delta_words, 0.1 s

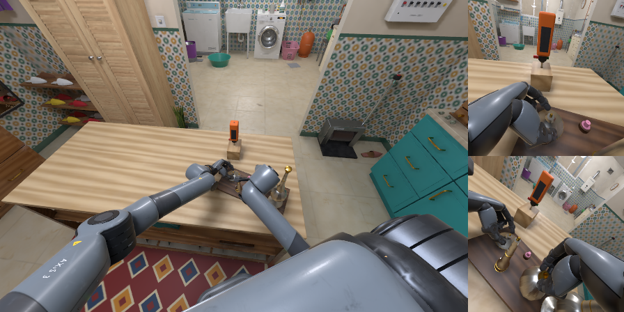R 104 630 390, 0 100 -1, 23 1 97, 15, tips 17 29 124, 25 61 125, 6 60 125, -13 40 67. L -14 695 488, 68 74 -1, 8 -9 -99, 21, tips 17 -21 123, 26 -72 125, 6 -44 75, -13 -40 66. Base. Camera 738, 0 76 65, 100 0 0

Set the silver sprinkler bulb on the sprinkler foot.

R right 0 close 15t501513496i500494498m500498499r500500497 L right 2 down 2 tipaway 0 open 2t500501500i500499500m500500500r500500499
